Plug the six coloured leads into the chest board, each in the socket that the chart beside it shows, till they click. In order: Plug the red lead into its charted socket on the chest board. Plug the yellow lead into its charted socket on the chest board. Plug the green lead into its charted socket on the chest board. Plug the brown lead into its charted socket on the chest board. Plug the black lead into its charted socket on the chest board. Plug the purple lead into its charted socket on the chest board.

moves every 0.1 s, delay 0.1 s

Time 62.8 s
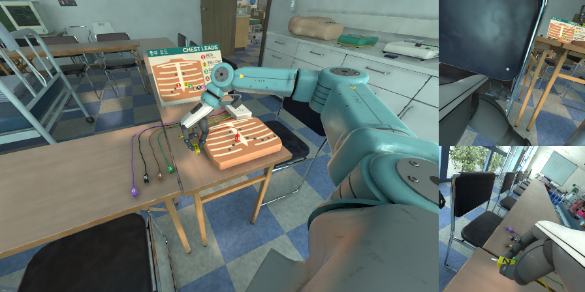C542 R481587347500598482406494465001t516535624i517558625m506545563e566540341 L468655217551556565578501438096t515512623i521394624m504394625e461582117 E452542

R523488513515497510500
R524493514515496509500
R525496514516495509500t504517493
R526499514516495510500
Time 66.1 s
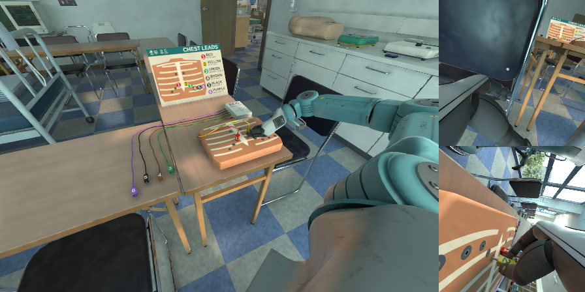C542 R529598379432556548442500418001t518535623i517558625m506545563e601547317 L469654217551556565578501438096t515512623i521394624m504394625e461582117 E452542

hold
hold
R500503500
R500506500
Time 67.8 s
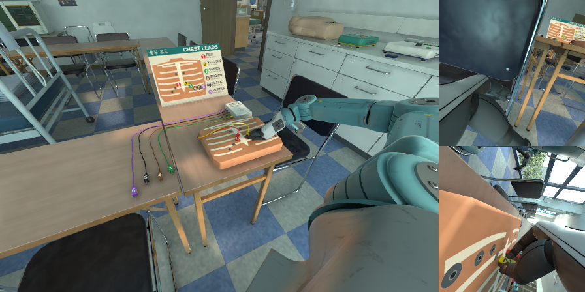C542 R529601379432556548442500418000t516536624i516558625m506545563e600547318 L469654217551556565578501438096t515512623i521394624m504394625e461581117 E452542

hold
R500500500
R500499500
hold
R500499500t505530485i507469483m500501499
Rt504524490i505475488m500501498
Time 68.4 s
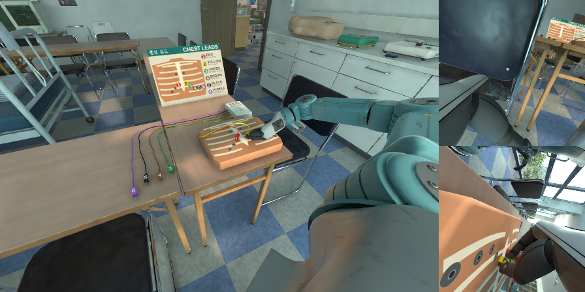C542 R529601379433556548442500418000t517536624i516558625m506545563e600547318 L469654217551556565578501438096t515512623i521394624m504394625e461581117 E452542

Rt502516494i503482493
Rt501512496i502487495
Rt501505499i501495499m500500501
R500499499t500500499i500501500
R501499499t500499500i500501500
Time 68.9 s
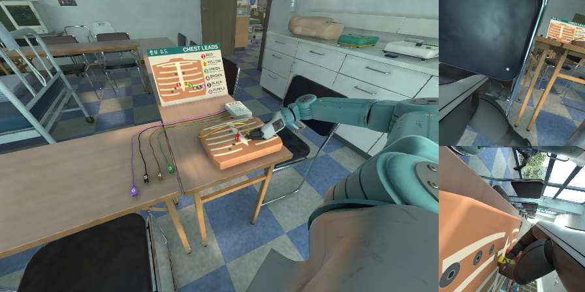C542 R529601379433556548442500418003t517534624i516559625m506546562e600547318 L469654217551556565578501438096t515512623i521394624m504394625e461581117 E452542

R502498499t500499499i500502499
R505494496t500499500i500502500
R509490494t500494500i500506500m500499502
R511480492499500500500t499494500i499506500m500500504
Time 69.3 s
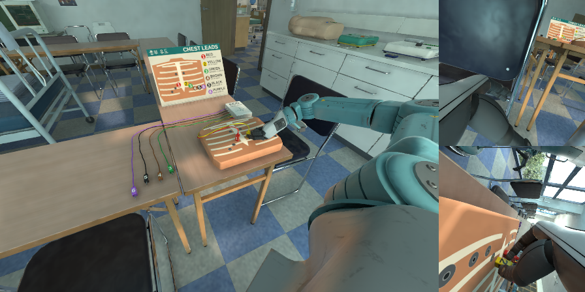C542 R530599378433556548442501418006t517533624i516562625m506546562e602547316 L469654217551556565578501438096t515512623i521394624m504394625e461581117 E452542

R511472492497500499500i499504500m500498507e511501486
R504466493492501497500t498498500m500497506
R494465496488501496500m500499506
R481474499485501494500m500500505
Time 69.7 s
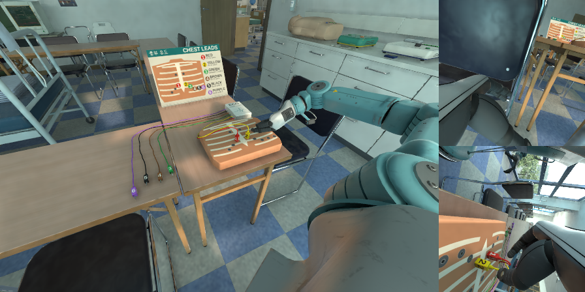C542 R533588375435562544441496419013t516527624i515567625m506543569e605547312 L468655217551556565578501438096t515512623i521394624m504394625e461582117 E452542

R471483501484502493500m500501504
R465491501484503492500
R463496501483503492500
R463498502483503491500
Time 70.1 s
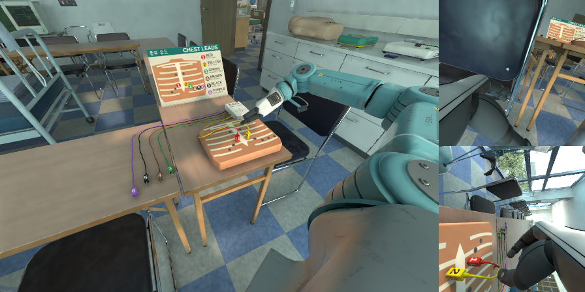C542 R521582374443577530438484424013t515527624i515567625m506543574e599543320 L468655217551556565578501438096t515512623i521394624m504394625e461582117 E452542

R464499502484503491500
R464500501485503490500
R464500500485503489500
R464500499486503489500
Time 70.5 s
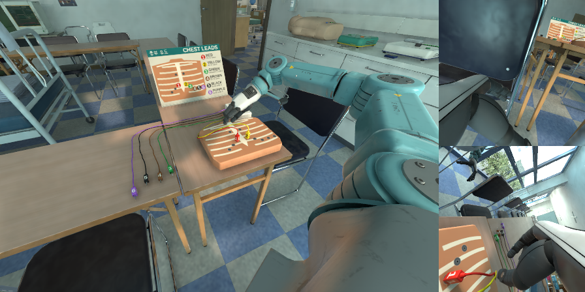C542 R506582374456589512432476431013t515527624i515567625m506543574e586541332 L468655217551556565578501438096t515512623i521394624m504394625e461582117 E452542

R465501497486503489500
R466501493486503488500e463491516
R467502490487503487500e464491513
R469501488488503487500
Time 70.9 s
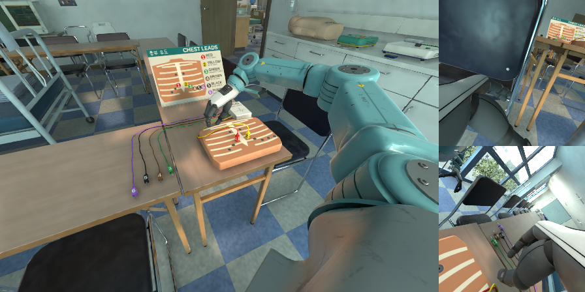C542 R491583372473596493424475440013t515527624i515567625m506543574e570538340 L468655217551556565578501438096t515512623i521394624m504394625e461582117 E452542

R471503485487503487500
R473503483488503487500
R474505482488503486500
R475508483488503486500
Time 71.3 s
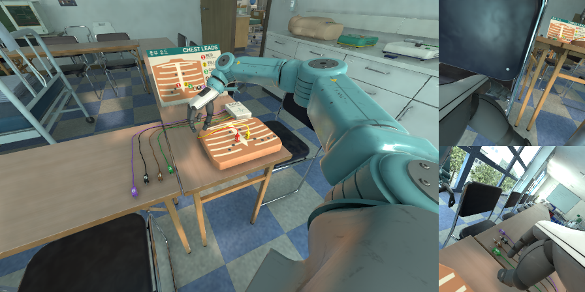C542 R480584364492597476417480448013t515527624i515567625m506543574e555537344 L468655217551556565578501438096t515512623i521394624m504394625e461582117 E452542

R475512485489503486500
R475515486489502485500
R475517488489502485500
R476520490491502486500
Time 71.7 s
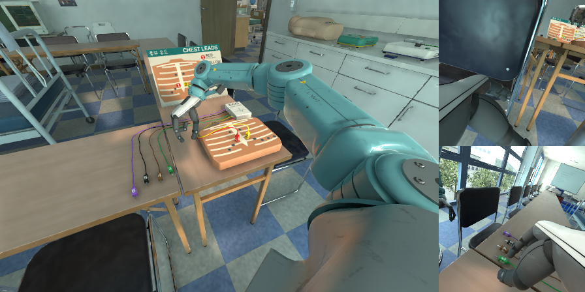C542 R471588358509592461412489453013t515527624i515567625m506543574e538538345 L468655217551556565578501438096t515512623i521394624m504394625e461582117 E452542

R477523492492501488500
R479524493495500492500
R480522494497500496500
R485518496499501498500
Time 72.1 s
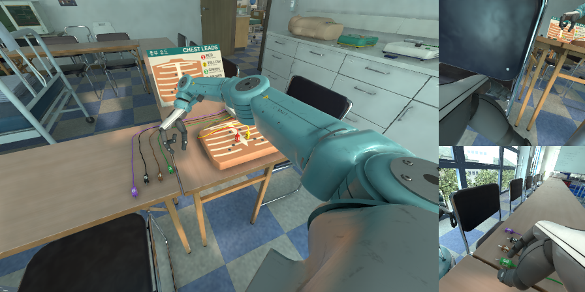C542 R462597354524584450411499455013t515527624i515567625m506543574e518546341 L468655217551556565578501438096t515512623i521394624m504394625e461582117 E452542

R488515496
R494509498
R498503500
hold
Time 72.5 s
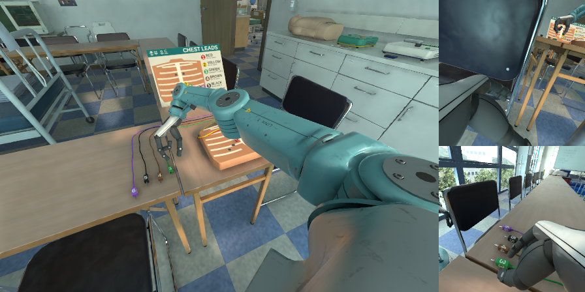C542 R457603352525583449410500456013t515527624i515567625m506543574e507552335 L468655217551556565578501438096t515512623i521394624m504394625e461582117 E452542

hold
R495506494500498500500
R490512488500497500500
R490516486500496500500e495507495
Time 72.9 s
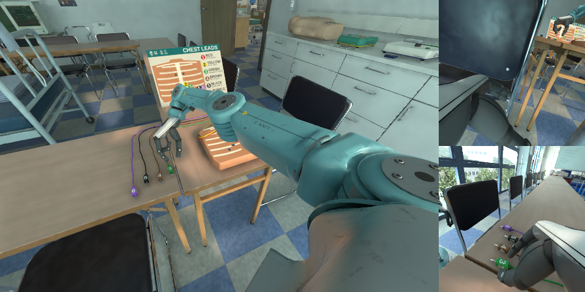C542 R455605351525583450411500454013t515527624i515567625m506543574e505553334 L468655217551556565578501438096t515512623i521394624m504394625e461582117 E452542

R494518488501497500500e499506499
R498516493e501506499
R499512495t500501500i500498500e502505501
R500508498t500504500i500496500e501504500
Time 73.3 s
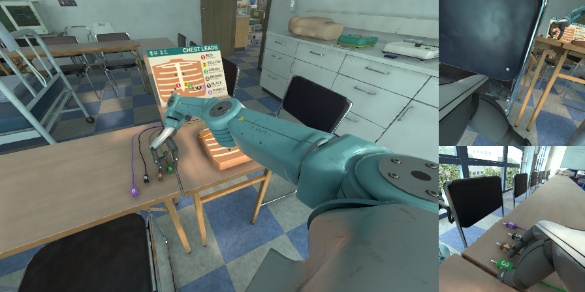C542 R453612347527583451413500452013t515527624i515567625m506543574e503556332 L468655217551556565578501438096t515512623i521394624m504394625e461582117 E452542

R501505500i500496500e498503500
Ri500496500e498502499
R500500500t500503500i500496500e499501500
Re499501500
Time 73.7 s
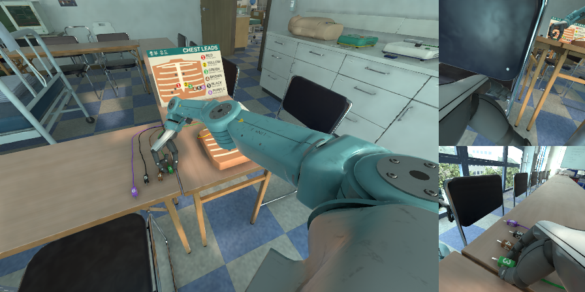C542 R453614346527583451413500452008t515530624i515563625m506543574e503557332 L468655217551556565578501438096t515512623i521394624m504394625e461582117 E452542

Rt500503500i501495500e499500501
Rt500503500i501495500e499500501
Rt500498500i501495500e499500501
Rt501511497i502489496m500500499e499501500
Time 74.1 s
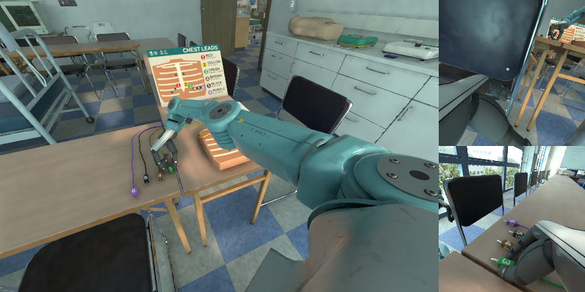C542 R453614346527583451412500452004t515532624i516559626m506543574e503557332 L468655217551556565578501438096t515512623i521394624m504394625e461582117 E452542

Rt502525490i504477489m500500497e500501501
Rt504530487i505474486e500500501
Rt502523491i503482491m500500497e499500501
Rt502518494i502485494m500500497e499500501
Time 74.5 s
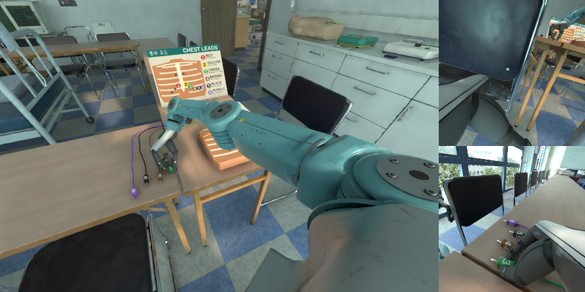C542 R453614346527583451412500452001t515534624i516556625m506544572e503557332 L468655217551556565578501438096t515512623i521394624m504394625e461582117 E452542

Rt502517494m500500497e499500501
Rm500500497e500500501
Re500501501
Ri503483493m500500497e499501500
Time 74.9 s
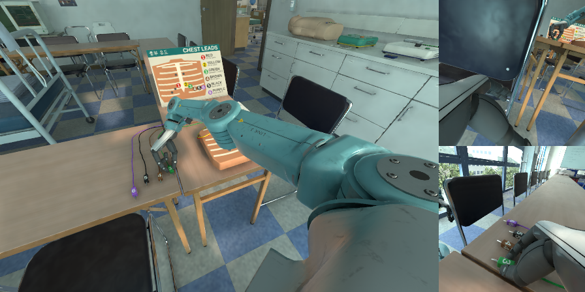C542 R453614346527583451412500452001t515534623i516558625m507544568e503557332 L468655217551556565578501438096t515512623i521394624m504394625e461582117 E452542

Re499500501
Re499500501
Rm500500497e500500501
Re500500501
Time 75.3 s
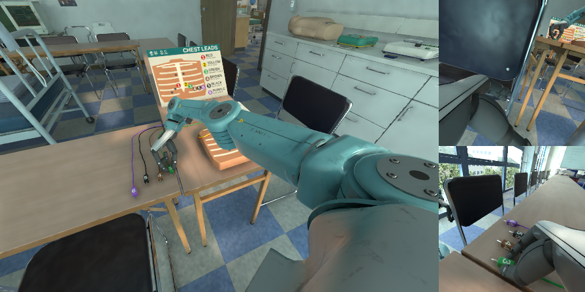C542 R453614346527583451413500452001t515534623i516557625m507544566e503557332 L468655217551556565578501438096t515512623i521394624m504394625e461582117 E452542

Re499500501
Re499501500
Re499501500
Re500500501
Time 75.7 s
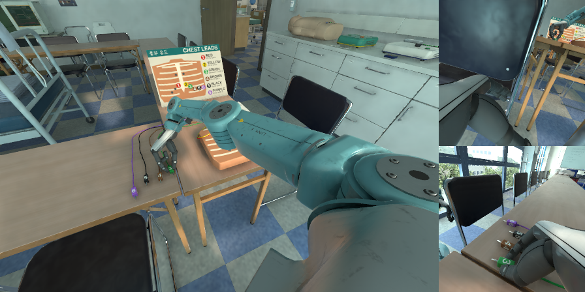C542 R453614346527583451412500452001t515534623i516557625m507544563e503557332 L468655217551556565578501438096t515512623i521394624m504394625e461582117 E452542

Re500500502
hold
hold
R502492501
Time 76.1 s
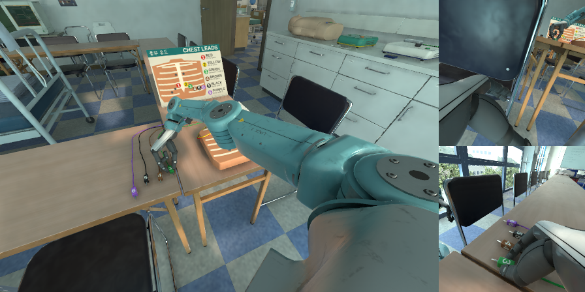C542 R453614346527583451412500452001t515534623i516557625m507544563e503557332 L468655217551556565578501438096t515512623i521394624m504394625e461582117 E452542

R504482502
R506471502502499502500t503518493i504481492m500501500
R507466502504498504500t503516494i503483493
R510463503508498507500t503518494i502481492e540464519
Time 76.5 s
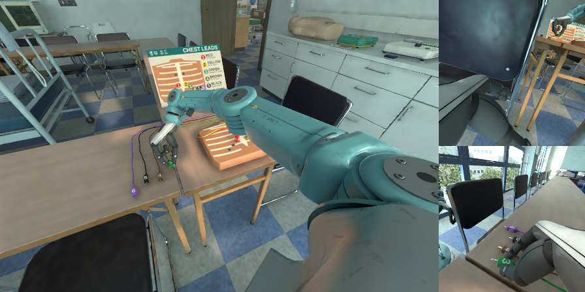C542 R455605347526585454413500451001t515535623i519557625m507544563e511551338 L468655217551556565578501438096t515512623i521394624m504394625e461582117 E452542

R512464503510498510500t503517494i500482492
R516466503512497511500t503518493
R520469504513496512500t503518494
R525475506513496512500t503517494i503484493
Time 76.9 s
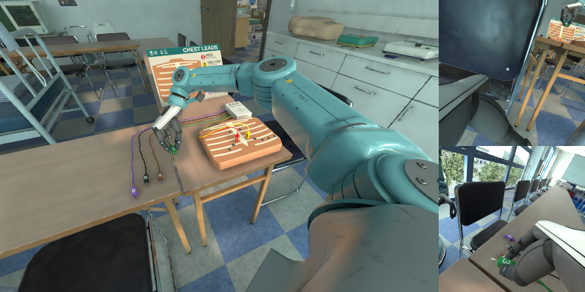C542 R460590349515594469415496447002t516534623i517557625m507545563e529537344 L468655217551556565578501438096t515512623i521394624m504394625e461582117 E452542

R529480508513496512500
R532487510513496512500
R534492511513496512500
R535496511514496512500
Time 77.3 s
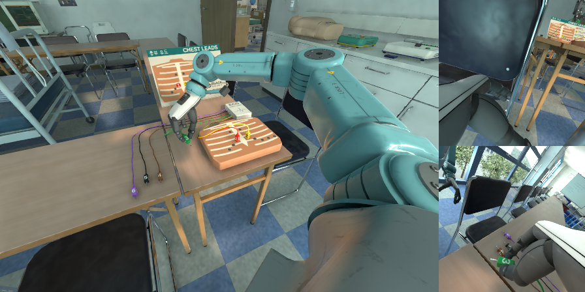C542 R473583354498599489420492441002t516534623i518557625m507545563e551532344 L468655217551556565578501438096t515512623i521394624m504394625e461582117 E452542

R535499511514496512500
R536500511513496512500
R536501511513496511500
R535501511513496511500
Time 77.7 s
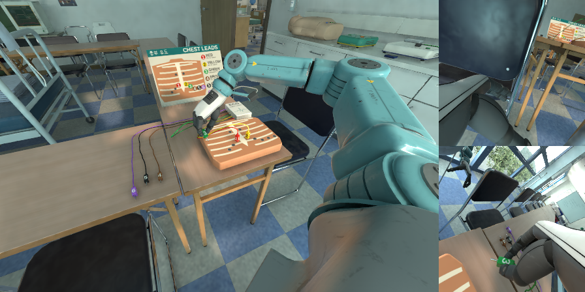C542 R485582358483598507424491436002t516534623i518557625m507545563e572535339 L468655217551556565578501438096t515512623i521394624m504394625e461582117 E452542

R535501511513496511500
R535501512513496512500
R535502512514496512500
R535502512514496512500
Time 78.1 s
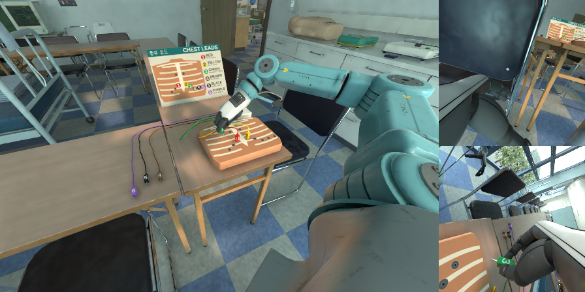C542 R502582365463589527430492429002t516534623i518557625m507545563e588540330 L468655217551556565578501438096t515512623i521394624m504394625e461582117 E452542

R535502511514496512500e526514473
R535502512513497512500t504517494e523516474 Le500501500
R535503512513497511500e518515476
R535505512513496511500e515514478
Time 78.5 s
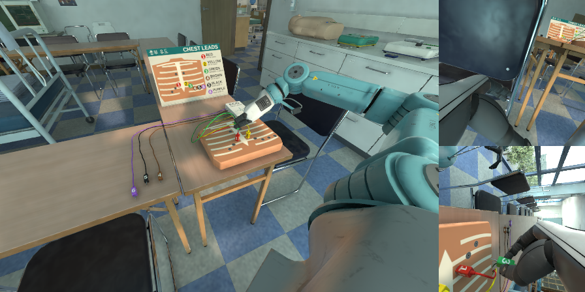C542 R516582370447574541435495424002t517534624i518557625m507545563e600546318 L469654217551556565578501438096t515512623i521394624m504394625e461582117 E452542

R534509512512496510500e511514482
R531515512510497508500
R527519511507498505500
R521521507503499503500
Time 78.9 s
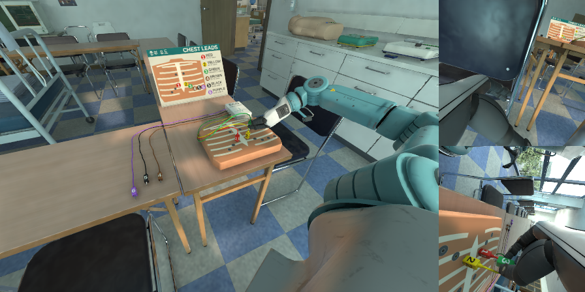C542 R528586375436560548439499421002t517534624i518557625m507545563e605552311 L468655217551556565578501438096t515512623i521394624m504394625e461582117 E452542

R514521505501500501500
R508519503
R504515502
R502508501
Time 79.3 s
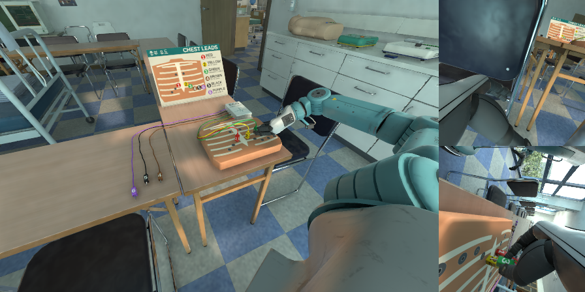C542 R535595377434556550440500420002t517534624i518557625m507545563e605553310 L468655217551556565578501438096t515512623i521394624m504394625e461582117 E452542

hold
hold
R500502500
R499503500
R499504500
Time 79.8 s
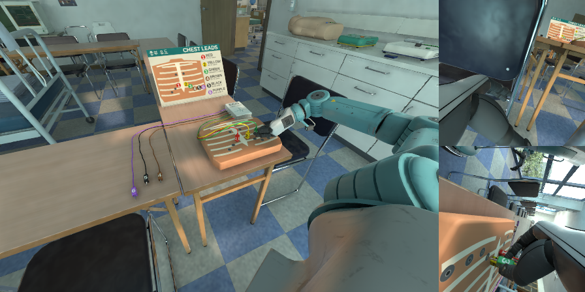C542 R535597378434557550440500420002t517534624i518557625m507545563e605554311 L468655217551556565578501438096t515512623i521394624m504394625e461582117 E452542

R500504500e499505500
R500504500
R500504500
hold
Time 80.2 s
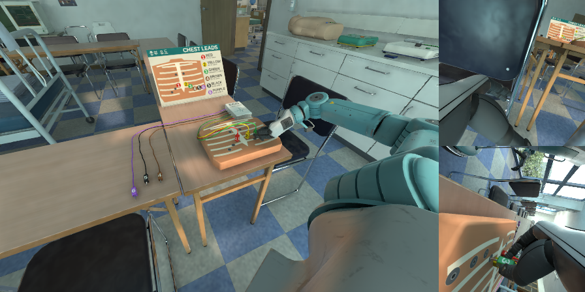C542 R535598378434557550440500420002t517534624i518557625m507545563e604555311 L468655217551556565578501438096t515512623i521394624m504394625e461582117 E452542

Rt504517494
R500501500
hold
hold
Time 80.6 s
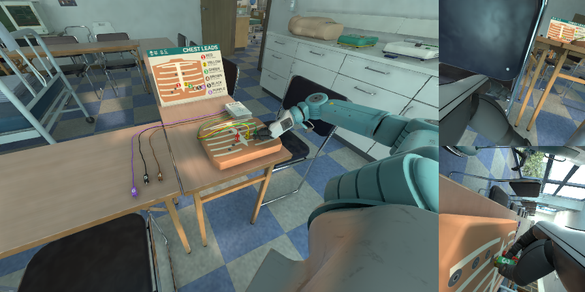C542 R535599378434557550440500420002t518534624i518557625m507545563e604555311 L468655217551556565578501438096t515512623i521394624m504394625e461582117 E452542

R501501500
R502502501
R502504501
R501505501t504521492i501480491
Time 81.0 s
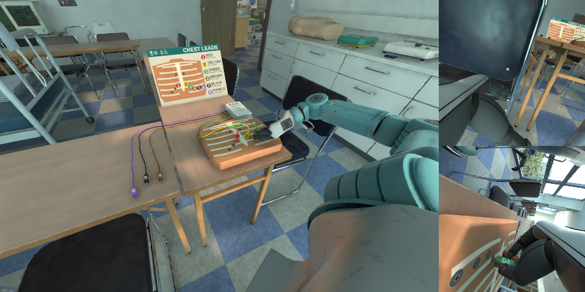C542 R536599378434557550440500420002t518534624i518557625m507545563e604555311 L468655217551556565578501438096t515512623i521394624m504394625e461582117 E452542

R501506501t504525490i502476489
R500507500t505529487i504473486
R500508500t505532484i506470484
R501509501t506535482i507467481
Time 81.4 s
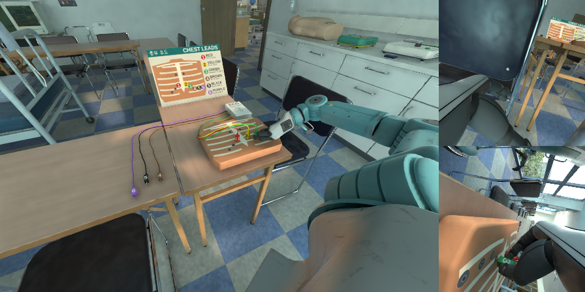C542 R536601378434556550440500420001t517535624i517557625m507545563e604555311 L468655217551556565578501438096t515512623i521394624m504394625e461582117 E452542

R501509501t507536480i508465479
R500508500
hold
hold
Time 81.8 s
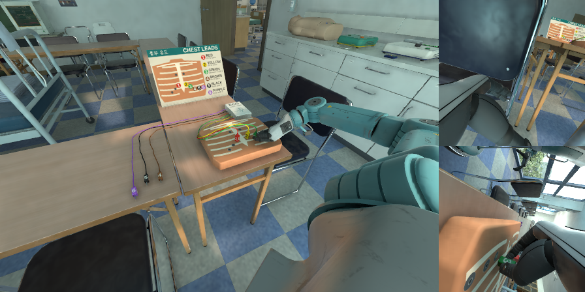C542 R536602378434556550440500420000t517536623i516558625m507545563e604555312 L468655217551556565578501438096t515512623i521394624m504394625e461582117 E452542

R500503500
R500500500
hold
hold
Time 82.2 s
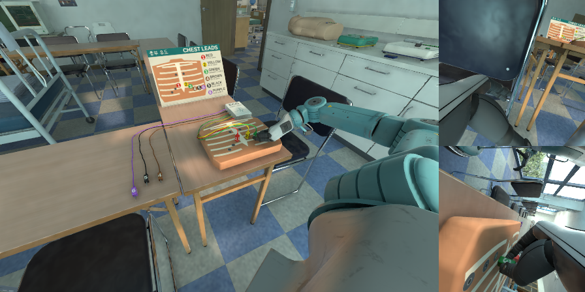C542 R536602378434556550440500420000t517536623i516557625m507545563e604555312 L468655217551556565578501438096t515512623i521394624m504394625e461582117 E452542

R500499500
R500498500
hold
Rt505535481
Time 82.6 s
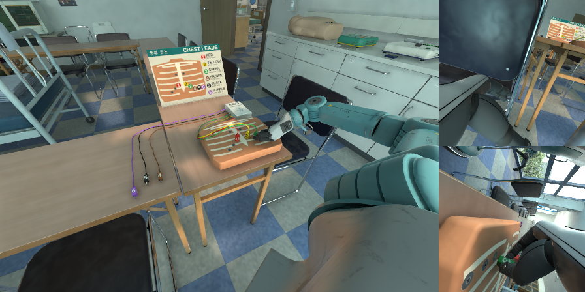C542 R536602378434557550440500420000t518536623i516557625m507545563e604555311 L468655217551556565578501438096t515512623i521394624m504394625e461582117 E452542

hold
hold
R501498499t502519493i504481492
Rt500501500i500499500
Rt500499500i499501500
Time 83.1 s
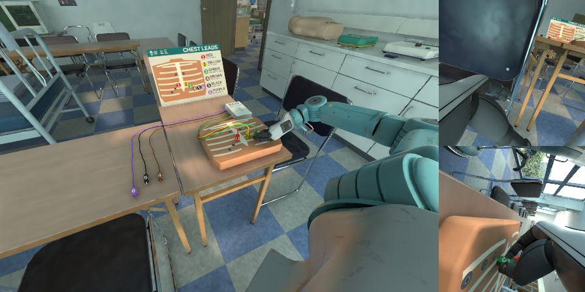C542 R536601378434556550440500420001t519535623i520558625m507545563e604555311 L468655217551556565578501438096t515512623i521394624m504394625e461582117 E452542

R503499498t499499499i496501499
R506495496t500499499i499501499
R509489493t500498499i499502499
R511480491t498494501i498506500m500498503
